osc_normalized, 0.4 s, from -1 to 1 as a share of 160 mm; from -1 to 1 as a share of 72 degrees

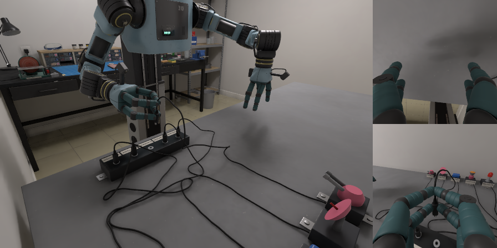R 373 -358 160, 96 22 -18, 23 -97 0, 0, tips 19 -5 127, 19 4 127, -19 11 130, -19 -10 130. L 496 61 97, 0 0 -100, 0 -100 0, 112, tips 19 66 131, 19 -66 131, -19 -66 131, -19 66 131. Base. Camera 742 -681 349, -57 70 -43, 77 63 1

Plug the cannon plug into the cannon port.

[-0.072, -0.014, -0.295, 0.009, -0.066, -0.066, 1.00, 0.000, 0.000, 0.000, 0.000, 0.000, 0.000, 0.000, 0.000, 0.000, 0.000, 0.000, 0.000, 0.000, 0.007, -0.001, 0.000, 0.000, 0.000, -1.00, 0.000, 0.000, 0.000, 0.000, 0.000, 0.000, 0.000, 0.000, 0.000, 0.000, 0.000, 0.000, 0.000, 0.000, 0.000]
